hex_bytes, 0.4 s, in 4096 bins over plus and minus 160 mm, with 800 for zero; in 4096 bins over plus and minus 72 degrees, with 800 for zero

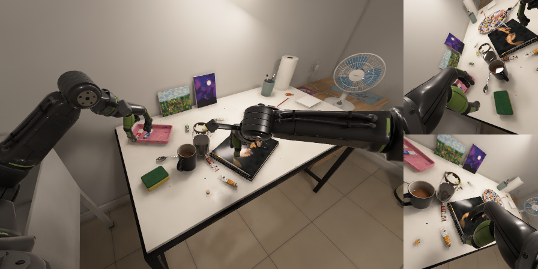R 116 416 400, 0 100 0, 6 0 100, 34, tips 15 21 124, 24 70 125, 6 71 125, -10 40 67, -22 39 60. L -204 360 425, 0 100 0, -46 0 -89, 43, tips 15 -17 124, 24 -74 125, 6 -76 125, -10 -40 66, -22 -39 60. Camera 593, 0 65 76, 100 0 0

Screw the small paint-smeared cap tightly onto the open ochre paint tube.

A4A629AD480080674BBCE8008157FA8007DB7FA8007E17FA8008008008008008008BD7DC9927FB8008A3A8B8017C17FA8008157FA7FD8277F88018027F380C8027F6
